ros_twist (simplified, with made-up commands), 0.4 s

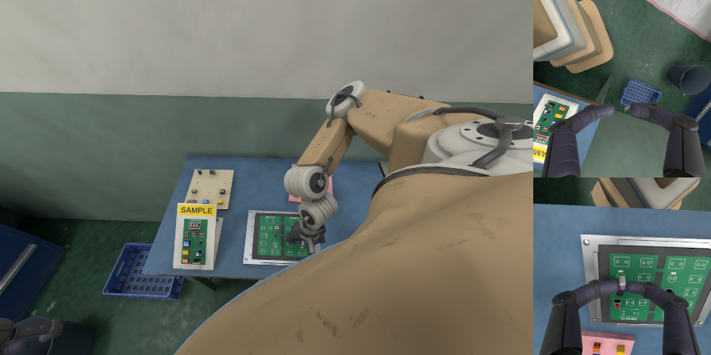R 156 -268 40, 0 0 -100, 67 74 0, 7, tips 0 -12 129, 0 12 130. L 320 289 200, 0 0 -100, 31 95 0, 19, tips 0 18 130, 0 -17 130. Base. Head -40 53. Camera 73 -47 660, 46 -39 -80, -64 -77 0

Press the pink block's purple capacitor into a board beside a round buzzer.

right_twist: {linear: {x: 0.001, y: -0.001, z: -0.009}, angular: {x: 0.00, y: 0.00, z: 0.00}}
right_gripper: {position: 0.000}
right_thumb: {thumb_x: 0.000, thumb_y: 0.000, thumb_z: 0.000}
right_index: {index_x: 0.000, index_y: 0.000, index_z: 0.000}
left_twist: {linear: {x: -0.001, y: -0.001, z: 0.000}, angular: {x: 0.00, y: 0.00, z: 0.00}}
left_gripper: {position: 0.019}
left_thumb: {thumb_x: 0.000, thumb_y: 0.000, thumb_z: 0.000}
left_index: {index_x: 0.000, index_y: 0.000, index_z: 0.000}
cmd_vel: {linear: {x: 0.000, y: 0.000}, angular: {z: 0.000}}
head: {pan: 0.00, tilt: 0.00}
